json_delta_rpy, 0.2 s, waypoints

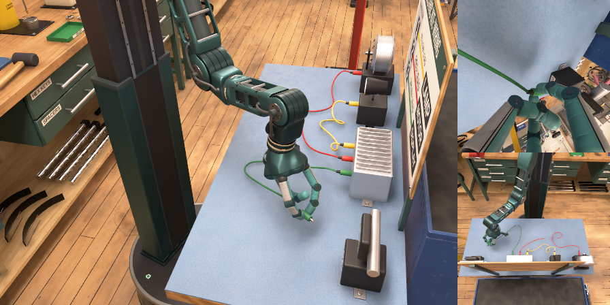R 525 -182 71, 52 -25 -82, 80 -20 57, 21, tips 0 29 105, 12 7 150, -11 7 150. Base. Camera 772 -784 779, -45 63 -64, 84 54 -6

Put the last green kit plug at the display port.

{"arm": {"position": {"x": 4.1, "y": -17.3, "z": 8.1}, "rotation": {"roll": -4.3, "pitch": 1.4, "yaw": 7.8}, "grip": 0.04, "thumb": {"thumb_x": 0.0, "thumb_y": -0.1, "thumb_z": 0.1}, "index": {"index_x": -13.7, "index_y": -7.8, "index_z": -8.7}, "middle": {"middle_x": 13.6, "middle_y": -7.8, "middle_z": -8.7}}}
